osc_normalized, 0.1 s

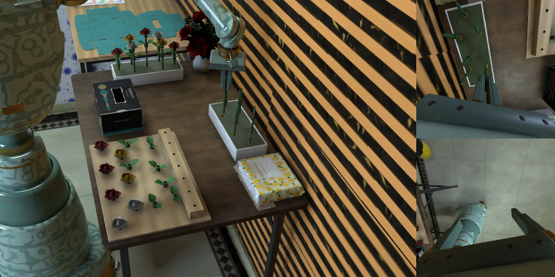R 367 -298 283, 0 0 -100, 0 -100 0, 110. L 253 646 178, -2 0 -100, -62 -78 1, 6. Base. Camera 1339 -184 1040, -64 45 -62, 55 83 4

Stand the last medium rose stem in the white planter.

[0.000, 0.000, 0.000, 0.000, 0.000, 0.000, -1.00, -0.030, 0.010, -0.014, 0.000, 0.000, 0.000, 1.00, 0.000, 0.000, 0.000]
